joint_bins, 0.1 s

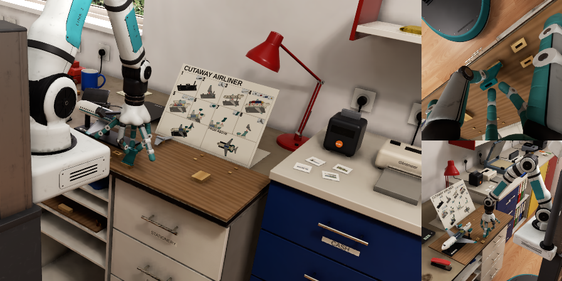R joints -16 21 129 0 30 11, 443 110 79, 0 0 -100, 100 9 0, 29, tips 0 -22 147, 112 -37 130, 13 18 147, -13 18 147, -113 -37 129. Torso joints 620. Base. Camera -449 -786 661, 77 51 -39, 60 -79 13

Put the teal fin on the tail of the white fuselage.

128 128 128 128 128 128 40 128 130 128 128 128 128 126 126 128 130 126 128 128 128 128 128 128 128 128
